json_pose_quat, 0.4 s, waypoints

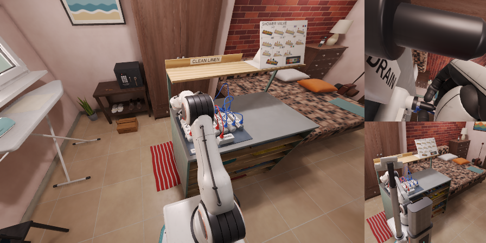R 755 -268 954, -26 -86 -45, 93 -34 11, 7, tips 24 46 155, 25 86 156, 9 62 105, -14 57 93, -30 55 84. Base. Head -15 43. Camera 23 134 1542, 71 -19 -68, -26 -97 0
{"arm": {"position": [0.755, -0.268, 0.954], "rotation": [0.338, 0.714, 0.462, -0.402], "gripper": 0.007, "thumb": [0.024, 0.046, 0.155], "index": [0.025, 0.086, 0.156], "middle": [0.009, 0.062, 0.105], "ring": [-0.014, 0.057, 0.093], "little": [-0.030, 0.055, 0.084]}, "base": [0.000, 0.000, 0.000], "head": [-0.262, 0.750]}

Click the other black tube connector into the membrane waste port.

{"arm": {"position": [0.757, -0.262, 0.967], "rotation": [0.340, 0.714, 0.461, -0.403], "thumb": [0.025, 0.046, 0.155], "index": [0.025, 0.087, 0.156], "ring": [-0.014, 0.057, 0.094], "little": [-0.030, 0.055, 0.085]}}
